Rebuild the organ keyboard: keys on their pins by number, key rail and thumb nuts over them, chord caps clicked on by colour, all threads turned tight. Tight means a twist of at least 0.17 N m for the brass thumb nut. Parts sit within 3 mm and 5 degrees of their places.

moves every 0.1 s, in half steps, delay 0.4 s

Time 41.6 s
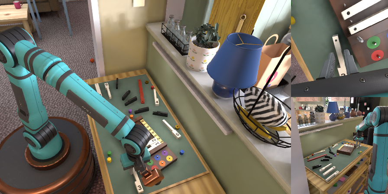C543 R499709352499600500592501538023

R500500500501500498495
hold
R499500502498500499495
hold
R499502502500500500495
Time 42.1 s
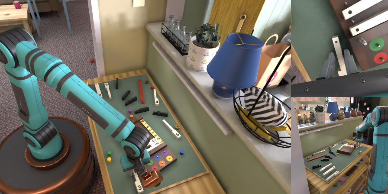C543 R499711352500600500592500538019

hold
hold
R499502502
R499502502500500500497
R499502502500500500497
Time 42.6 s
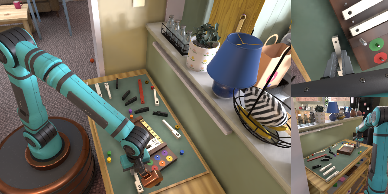C543 R499711352500600500592500538011

R499502502500500500497
R499502502500500500497
R499502502500500500497
R499502502500500500497
R499492502500500500497
R497472501500500500497
R497460501500500500497
R497460501500500500497
R499468502500498500497
R501468505500494500497
R500464512500484500497
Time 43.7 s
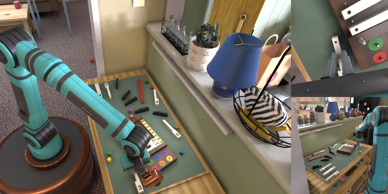C543 R499708352500600500592500538011

R500462519500474500497
R500466523500464500497
R501472529501456498497
R503478530501452498497
R502482532500450500497
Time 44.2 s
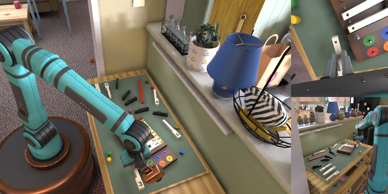C543 R500701353500600500590500543011

R502484532500450500497
R502484534500450500497
R502486534501450498497
R504488533500450500504
R502490532500452500500
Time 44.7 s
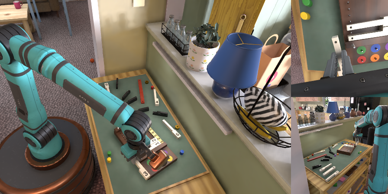C543 R500695359500600500572500569011

R502492532500450500500
R502492532500450500500
R502492532501450498500
R502494532500452500500
R501494533500450500500
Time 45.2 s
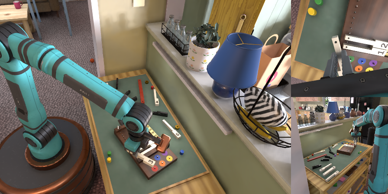C543 R501692365500600500543500590011

R501496533500450500500
R502498532500450500500
R502500532501450498500
R502502532500450500500
R502502532502450501500
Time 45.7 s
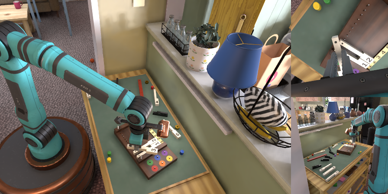C543 R501691372500600500507500600011

R502504532500452500500
R502508532500452500500
R503512530500454500500
R502516524500460500500
R502524520502470501500
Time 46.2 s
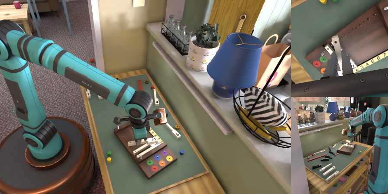C543 R502691379500600500471500596011

R499530513501480498500
R499534509501488498500
R498532503
R499524502500498500500
R500516500
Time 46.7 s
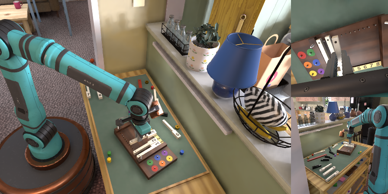C543 R502694384500600500444500583011

hold
hold
hold
R497508501
R496514500
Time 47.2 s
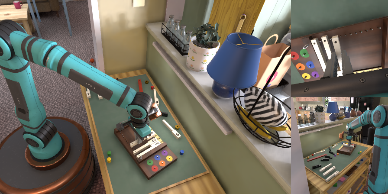C543 R503699385500600500441500581011

R498516499
R499512497
R502508497
R501510498
R500512500
R497516501
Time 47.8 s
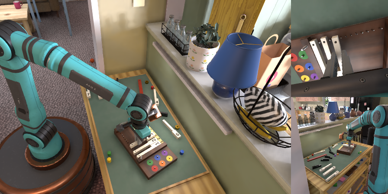C543 R502701384500600500441500581011

R497518501
R497516501
hold
hold
hold
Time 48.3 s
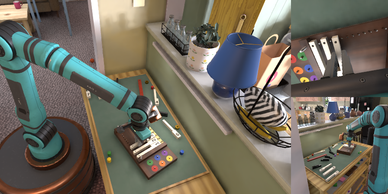C543 R503703384500600500441500581011

R500502500500500500510
R500502500500500500505
hold
hold
R497500501
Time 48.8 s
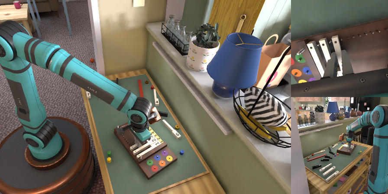C543 R503705384500600500441500581013

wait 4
R499490502
R499480502
R500474504500504500500
R502478513500508500500
R507480527500520500500
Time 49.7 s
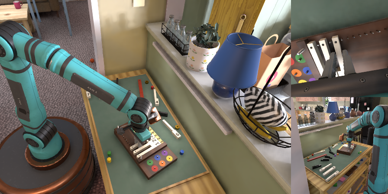C543 R503705384500600500441500581016

R511480544499530497500
R515478556499540497500
R516480566499546497500
R518484570501548498500
R519488573501550498507
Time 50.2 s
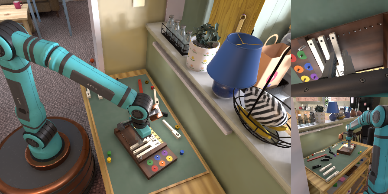C543 R504700388500600500449500586016

R520488571502550497500
R520490571502550497500
R520490571502550497500
R517492571502550497500
R517494571504550498500
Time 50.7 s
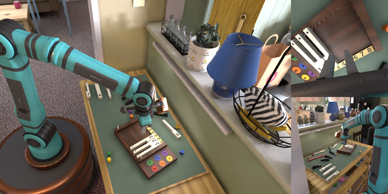C543 R508696402502600499481501598023

R517496571504550498500
R518498570503550499500
R520498571501550498500
R520498571501550498500
R518498570502550497500
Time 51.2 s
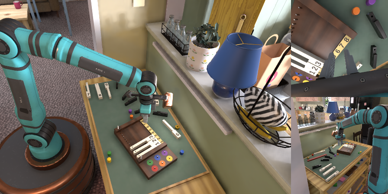C543 R512694417503600500518499598023

R517500571504550498500
R517502571504550498500
R518504570504550498500
R518506570504550498500
R518506570504550498500
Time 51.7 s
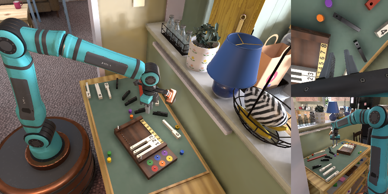C543 R516694432505600500552498585023

R518506570504550498500
R520506571504548498500
R518510570504548498500
R518512570504550498500
R518512570504550498500
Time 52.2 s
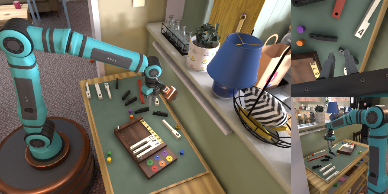C543 R520695447506600500579495561023

R518514570504550498500
R518518570504548498500
R515524560504544498500
R512526549504536498500
R508524533504524498500
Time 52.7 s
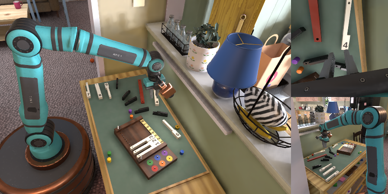C543 R524697461508600500595493529023

R503522518503514499500
R500512507
hold
hold
R498500499
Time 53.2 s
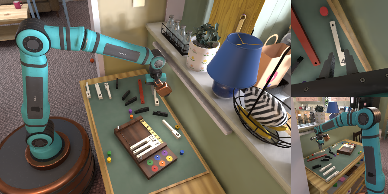C543 R527702471509600500600491505023

hold
R498502499
R497508501
R497516501
R497528501500498500500
R497534501
R498534499
R498524499
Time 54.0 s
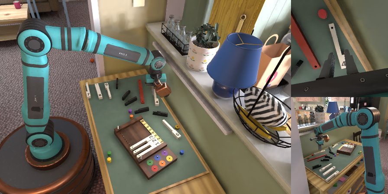C543 R527704472509600500600491504023

R498514499
hold
hold
hold
R498500499500500500495
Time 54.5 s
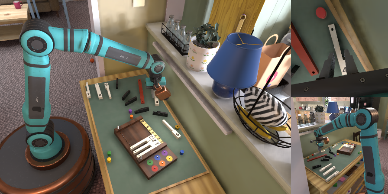C543 R527710472509600500600491505023

hold
R498500499500500500495
hold
R497500498500500500496
hold
R498500499501500498497
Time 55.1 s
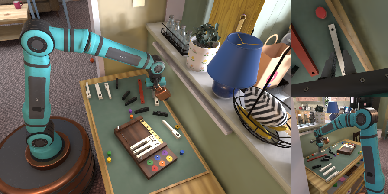C543 R527710472508600500600492505013

R498500499
R498500499500500500497
R498500499500500500500
hold
hold
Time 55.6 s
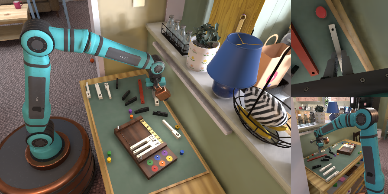C543 R527710472509600500600491505011

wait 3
R497500498
hold
hold
R498480499
R497462498
R497454493500496500500
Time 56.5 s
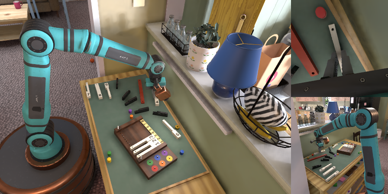C543 R527710472509600500600491505011

R494462487500490500500
R492470471499478502500
R485472456499466502500
R482472442499456502500
R479474435499452502500
